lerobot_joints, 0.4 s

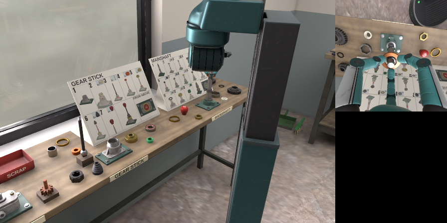R joints 82 64 49 -34 -91 -126, 106 -614 197, 0 0 -100, 80 61 0, 33, tips 0 -24 150, 22 13 151, -22 13 151. Torso joints 642. Base. Camera -14 905 739, 20 -86 -46, -97 -24 2
{"j1.pos": 81.7, "j2.pos": 64.0, "j3.pos": 48.8, "j4.pos": -34.5, "j5.pos": -90.5, "j6.pos": -126.3, "grip.pos": 22, "thumb_x.pos": 0.0, "thumb_y.pos": -23.9, "thumb_z.pos": 150.3, "index_x.pos": 21.9, "index_y.pos": 12.6, "index_z.pos": 151.2, "middle_x.pos": -22.1, "middle_y.pos": 12.8, "middle_z.pos": 151.1, "t1.pos": 641.7, "forward.pos": 0.0, "left.pos": 0.0, "turn_left.pos": 0.0}

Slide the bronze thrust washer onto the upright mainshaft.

{"j1.pos": 81.6, "j2.pos": 60.4, "j3.pos": 42.9, "j4.pos": -34.9, "j5.pos": -82.7, "j6.pos": -120.8, "grip.pos": 13, "thumb_x.pos": 0.0, "thumb_y.pos": -21.2, "thumb_z.pos": 149.3, "index_x.pos": 14.3, "index_y.pos": 8.9, "index_z.pos": 148.2, "middle_x.pos": -15.1, "middle_y.pos": 9.1, "middle_z.pos": 148.2, "t1.pos": 641.7, "forward.pos": 0.0, "left.pos": 0.0, "turn_left.pos": 0.0}
